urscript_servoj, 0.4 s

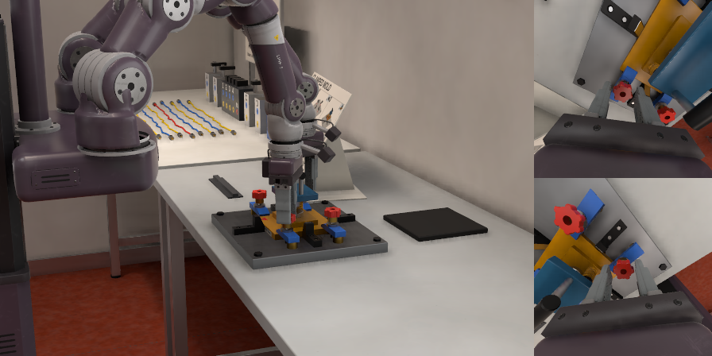R joints -22 38 27 95 0 19 -125, 417 -42 84, 1 0 -100, -54 -84 -1, 42. L joints -6 46 27 72 0 34 116, 519 139 86, 0 0 -100, -94 -35 0, 42. Torso joints 819. Base. Camera -137 -1584 592, 31 92 -26, 95 -32 -1
servoj([-0.3915, 0.6715, 0.4734, 1.6498, 0.0040, 0.3382, -2.1837]) # right
rq_move(142) # right
servoj([-0.1097, 0.8112, 0.4721, 1.2539, 0.0005, 0.6016, 2.0324]) # left
rq_move(142) # left
set_torso([0.819])
set_base([0.000, 0.000, 0.0000])

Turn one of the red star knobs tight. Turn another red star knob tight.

servoj([-0.3884, 0.6661, 0.4789, 1.6517, 0.0125, 0.3319, -2.5182]) # right
rq_move(254) # right
servoj([-0.1085, 0.8042, 0.4778, 1.2607, 0.0025, 0.5889, 2.3398]) # left
rq_move(254) # left
